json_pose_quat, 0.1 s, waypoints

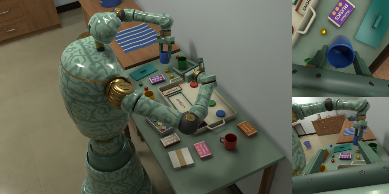R 472 -78 1059, -15 98 -11, 99 16 2, 84. L 532 247 913, -22 -27 -94, -37 91 -18, 60. Base. Camera -180 -1286 2110, 25 70 -67, 90 -42 -10
{"right": {"position": [0.472, -0.078, 1.059], "rotation": [0.502, -0.478, -0.571, -0.439], "gripper": 0.084}, "left": {"position": [0.532, 0.247, 0.913], "rotation": [0.137, 0.172, -0.968, 0.117], "gripper": 0.060}, "base": [0.000, 0.000, 0.000]}

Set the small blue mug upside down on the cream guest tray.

{"right": {"position": [0.479, -0.069, 1.048], "rotation": [0.545, -0.541, -0.452, -0.453]}, "left": {"position": [0.499, 0.121, 0.995], "rotation": [0.385, 0.404, -0.763, 0.327], "gripper": 0.050}}
